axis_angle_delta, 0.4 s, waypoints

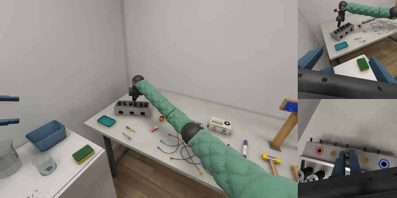R 1087 -95 88, 41 13 -90, 9 -99 -10, 11. L 687 417 328, 45 -81 -39, -88 -33 -33, 110. Camera 152 -14 636, 84 -18 -51, -21 -98 0

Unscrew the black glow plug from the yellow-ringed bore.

right position: 0.0 0.1 0.0; rotation: 0.23 -0.08 0.97 17.7; gripper: 0.0
left position: 0.0 0.1 0.0
